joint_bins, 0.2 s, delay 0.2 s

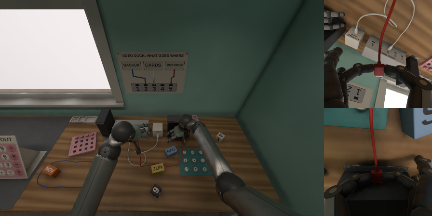R joints 27 2 -14 65 -36 -76 -50, 637 -115 789, 22 6 -97, -15 99 3, 15, tips 0 -19 128, 23 78 145, 0 14 131, -23 77 145. L joints 4 8 -17 124 -15 -96 -33, 527 141 975, 52 1 -85, -33 92 -19, 16, tips 0 20 129, 23 -77 145, 0 -14 131, -23 -77 146. Torso joints 823. Base. Head 0 44. Camera 133 -1 1554, 72 0 -70, 0 -100 0

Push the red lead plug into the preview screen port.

130 128 127 125 129 129 127 0 128 128 128 128 128 128 128 128 128 128 128 128 128 128 128 128 128 128 128 1 128 128 128 128 128 128 128 128 128 128 128 128 128 128 128 128 128 128
